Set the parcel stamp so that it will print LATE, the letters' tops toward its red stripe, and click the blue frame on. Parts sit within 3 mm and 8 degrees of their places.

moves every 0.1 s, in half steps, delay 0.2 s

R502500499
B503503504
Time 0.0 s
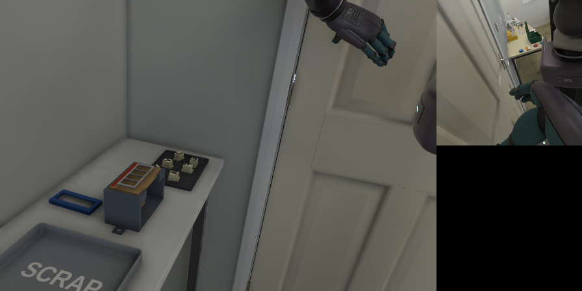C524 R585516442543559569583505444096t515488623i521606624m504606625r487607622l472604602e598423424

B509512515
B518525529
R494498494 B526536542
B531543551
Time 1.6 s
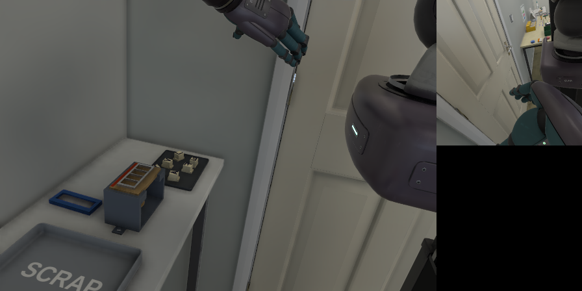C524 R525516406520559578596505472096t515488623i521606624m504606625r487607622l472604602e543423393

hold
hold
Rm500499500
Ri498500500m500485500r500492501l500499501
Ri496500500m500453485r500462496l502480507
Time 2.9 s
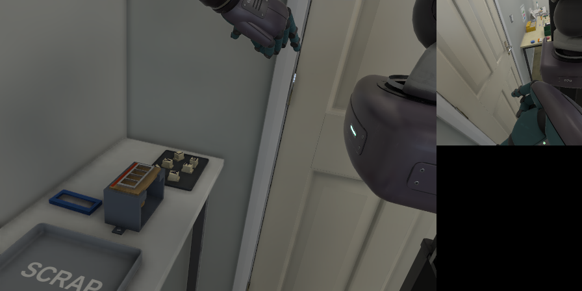C524 R525516406520559578596505472072t515488623i515605624m506543575r490540568l479538562e543423393

R489518520496530524500t500514501i500486501r500500499
R486522525495536528500t500512500i500487500
R487524527496540530500t500513500i500487500
R487524527496542530500t500512500i500488500
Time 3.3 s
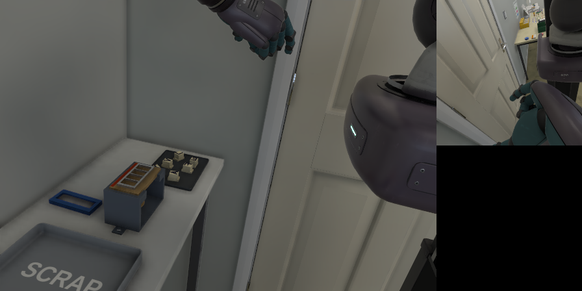C524 R524518407523561576593510464053t515500624i515593625m506543575r490540566l478539560e544424394

R486524525497542528500t500511500i500488500
R484524525499542525500t500510500i500495500
R484524525501544525500t500508500i500495500
R486524525501544525500t500502499i500494499m500500499l501500499
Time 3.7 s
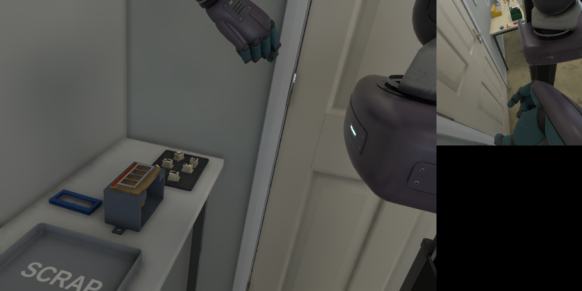C524 R521522411529567569579524444030t515515625i515576625m506543575r490540566l478539560e547424397

R488522524502546522500t501514497i502480496m500500497r500501498l501500498
R488522522502546522500t500505499i500495499m500500499r500501500l500500499
R486522523502546520500t501516497i501488497m500500498r500500498l500500498e514514527
R486522523503546520500t499494501i498511502m500500502r500500501l500500501e516514527
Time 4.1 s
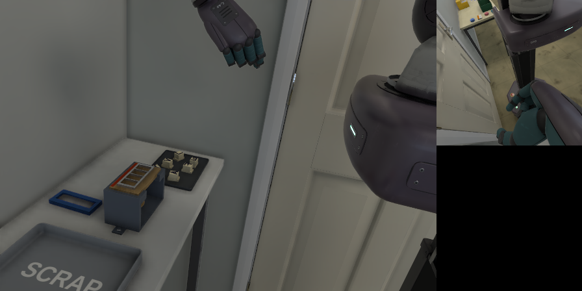C524 R519526415536571561559533426016t515524624i516566624m506543573r490540565l479539559e548426401

R488520524503546520500i499510502
R488520522503546518500t499490502
R488520522505548517500
R488520522504548515500
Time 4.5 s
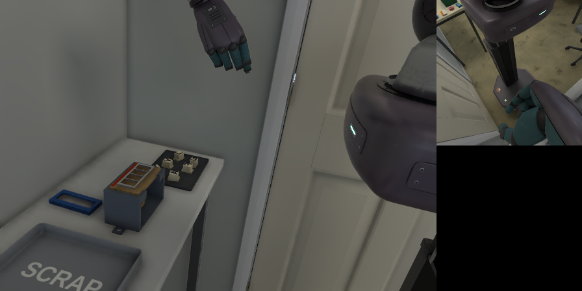C524 R516530418543574551533540415014t515527623i515568625m506543574r490540565l479539559e550428405

R488520522504548515500
R488520522504548515500
R488520522506548515500
R488520522506548513500
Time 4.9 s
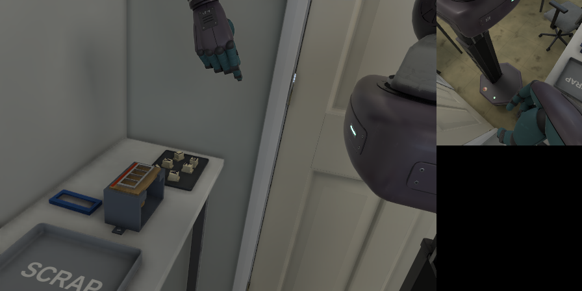C524 R514533422549577540505544410020t515523624i515571625m506543575r490541566l479539560e552430408

R489520522506548513500
R489520522505548511500
R489520522505548511500
R489520522505548511500
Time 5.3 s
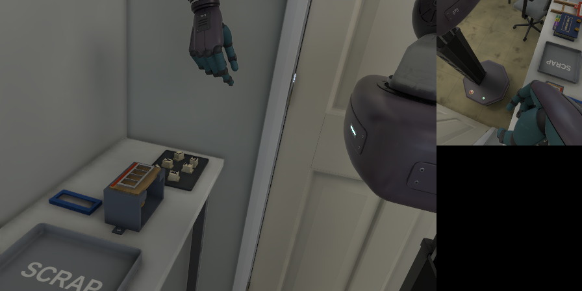C524 R512537425552580529477546414020t515523624i515571625m506543575r490541566l479539560e554432410

R489520522507550510500
R491520521507550510500
R491520519507550510500
R489518520507548510500
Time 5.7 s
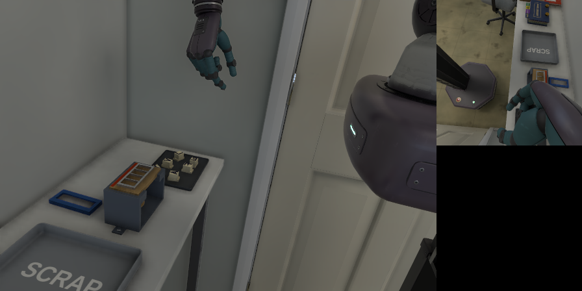C524 R510541428554583517452546425020t515523624i515571625m506543575r490541566l479539560e556433412

R491518521507548510500
R491518521507550510500
R491520519507550510500
R491520519507550509500e516502506
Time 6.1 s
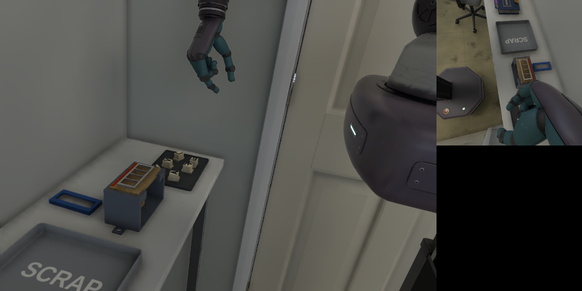C524 R508544431552585505431546444020t515523624i515571625m506543575r490541566l479539560e558433413

R491518519507548509500
R491518519507548509500
R491518519507548510500
R493518519507550510500
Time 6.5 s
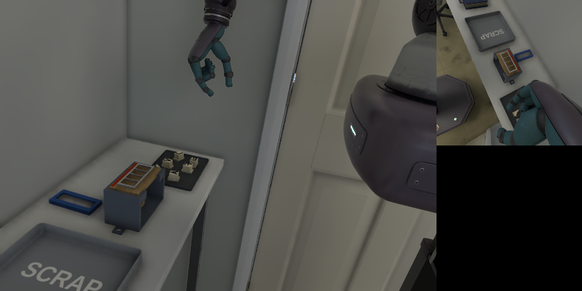C524 R506548434548588493416543467020t515523624i515571625m506543575r490541566l479539560e560434414

R495518518507550510500
R495518518509550510500
R493518519509548510500
R493518519509548510500
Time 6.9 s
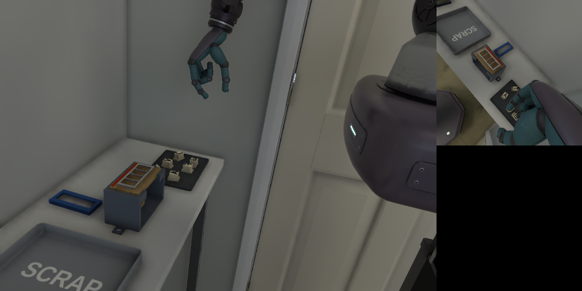C524 R504551438540590484408539494020t515523624i515571625m506543575r490541566l479539560e561433414

R493518519509548510500
R493518519509548510500
R492518517510550512500
R494518516511548511500
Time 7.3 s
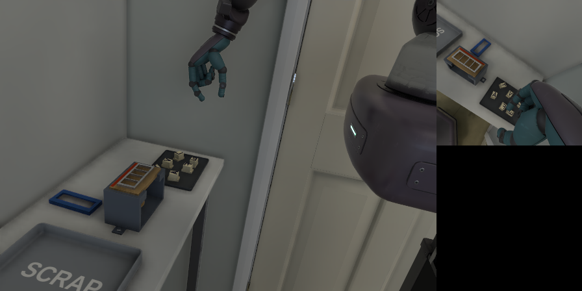C524 R502554441530593479408534521020t515523624i515571625m506543575r490541566l479539560e561432413

R494518516511548511500
R494518516511548511500
R494520516511548511500
R492520515512548513500
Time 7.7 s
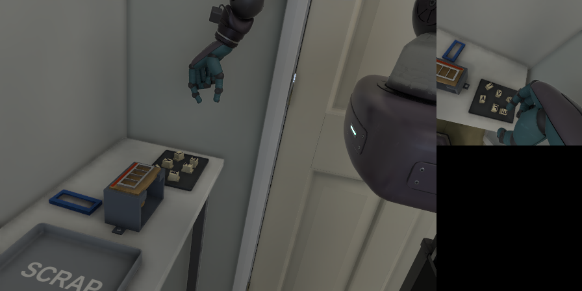C524 R500558444518596477416527547020t515523624i515571625m506543575r490541566l479539560e558431411

R494520514512548513500
R494518514514548513500
R494518514514546513500
R494520514516546514500
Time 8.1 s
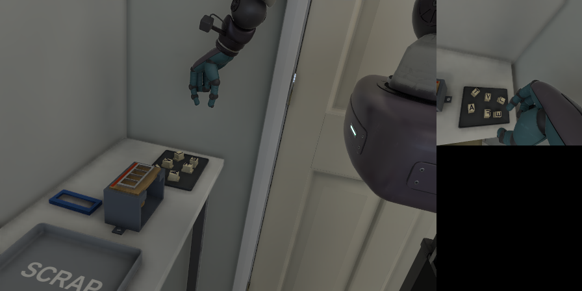C524 R498561447505598480431518570020t515523624i515571625m506543575r490541566l479539560e553431409

R494520514516546514500
R494520514516546514500
R494520514516546514500
R494520514519544515500
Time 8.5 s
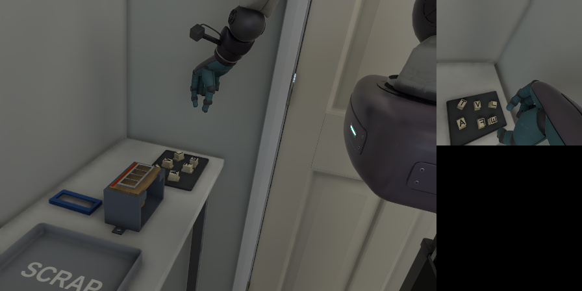C524 R496565450493599488451507587020t515523624i515571625m506543575r490541566l479539560e545433408

R494520514521544515500
R491520513521544515500
R491522513521544515500
R491522513523542516500e448546506
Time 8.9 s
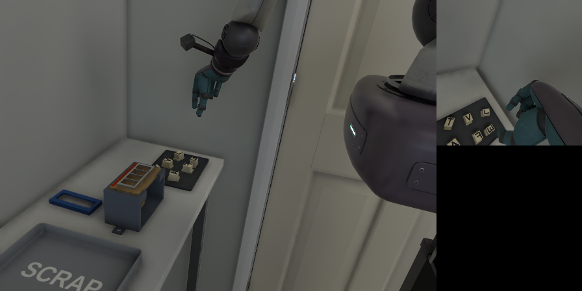C524 R495568453483599501474495597020t515523624i515571625m506543575r490541566l479539560e537437407

R494518510520534513500e458542508
R497512505513522509500
hold
hold
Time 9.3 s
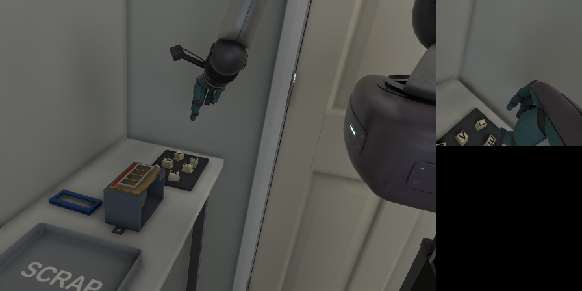C524 R493572456477596517498482598020t515523624i515571625m506543575r490541566l479539560e528444407

hold
hold
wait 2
R502496499
hold
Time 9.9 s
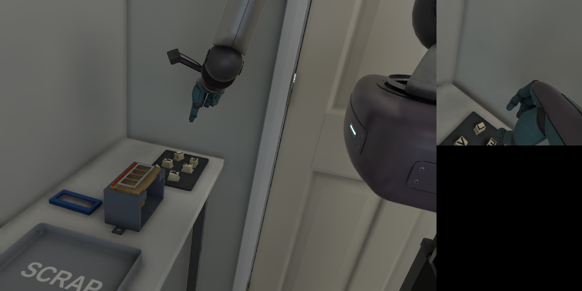C524 R492573456476595521504479598020t515523624i515571625m506543575r490541566l479539560e527445407

hold
hold
R497518505497510505500
R491536513494518508500
R485554519491528513500
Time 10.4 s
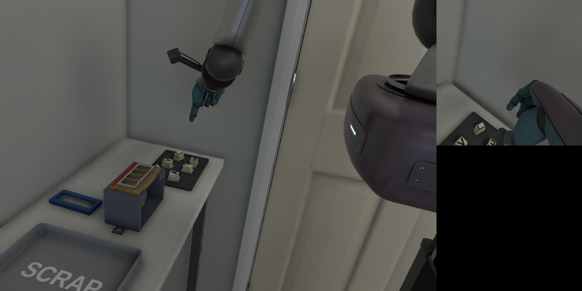C524 R492572456476595521504479598020t515523624i515571625m506543575r490541566l479539560e527445407

R484562523490534517500
R484564523491538519500
R486562523491540519500
R486560523491540521500
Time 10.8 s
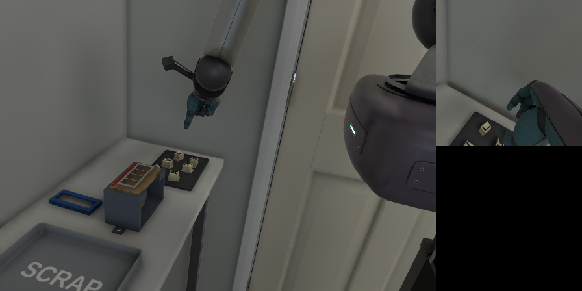C524 R490581460472594520520485597020t515523624i515571625m506543575r490541566l479539560e524452410

R487560520493540521500
R487564520493542521500
R488566518495540520500
R490566515497534518500
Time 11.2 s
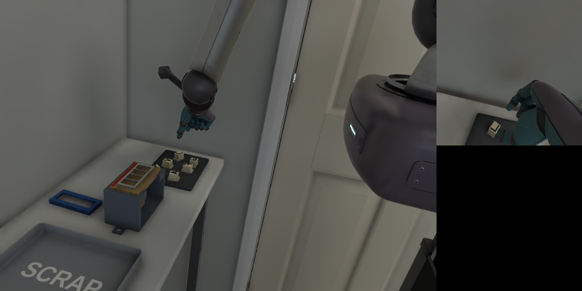C524 R487591464467591523543493590020t515523624i515571625m506543575r490541566l479539560e521463414

R492560508499524513500
R497540503500514508500
R500520500
hold
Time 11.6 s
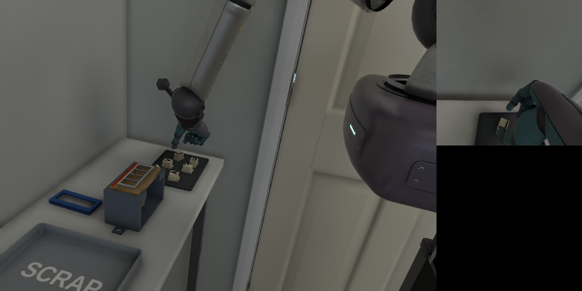C524 R485602466463589528559499581020t515523624i515571625m506543575r490541566l479539560e519474417

hold
hold
R500512500
R500526500t501501500
R502534499t501506499i500496499m500500499l500500499
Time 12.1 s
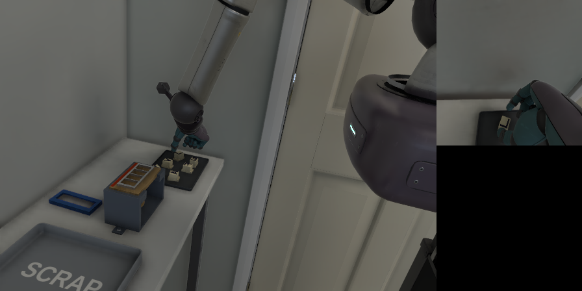C524 R485603466463588529560500580020t515523624i515571625m506543575r490541566l479539560e518477418

R502532499500502500500t500502500i499498500m500501500l501500500
R502522499t500504500i500497500m500500499
Rt500507499i501493499m500500497r500500497l500500498
Rt500501500i500498500m499500500r500499500l500499500
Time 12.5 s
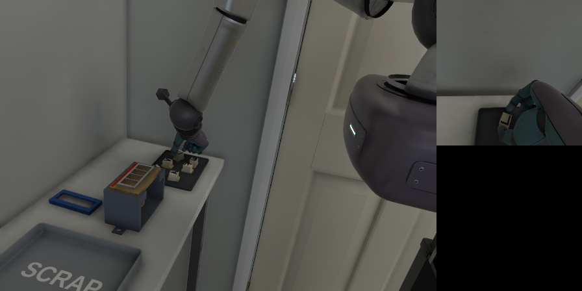C524 R485608466463588529561500580015t515526624i515569625m506543574r490541566l479539559e517481418

Rt500502501i500497501m500500501r500500501l500500501
Rt500500501i499500500l500500501
Rt501507498i501493498m500500499r500501499l500501499
Rt501513496i502487496m500500497r500500497l501500497
